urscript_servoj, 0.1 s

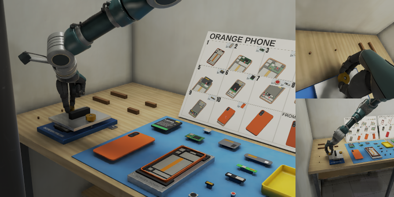R joints 29 62 -70 97 12 -56 98, 468 -352 53, 1 0 -100, 82 -57 0, 19, tips 13 32 123, 24 63 124, 6 68 125, -10 43 56, -22 41 51. Torso joints 892. Base. Camera -471 23 409, 77 -55 -31, -58 -81 1
servoj([0.5054, 1.0905, -1.2254, 1.6927, 0.2151, -0.9782, 1.7155])
rq_move(206)
set_thumb([0.013, 0.032, 0.123])
set_index([0.024, 0.063, 0.124])
set_middle([0.006, 0.068, 0.125])
set_ring([-0.010, 0.043, 0.056])
set_little([-0.022, 0.041, 0.051])
set_torso([0.892])
set_base([0.000, 0.000, 0.0000])

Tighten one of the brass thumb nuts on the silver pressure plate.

servoj([0.4992, 1.0551, -1.1929, 1.6865, 0.2469, -1.1035, 1.7990])
rq_move(246)
set_thumb([0.019, 0.061, 0.110])
set_index([0.021, 0.049, 0.119])
set_middle([0.005, 0.049, 0.118])
set_ring([-0.010, 0.042, 0.056])
set_little([-0.021, 0.041, 0.051])
set_base([0.000, 0.000, 0.0001])
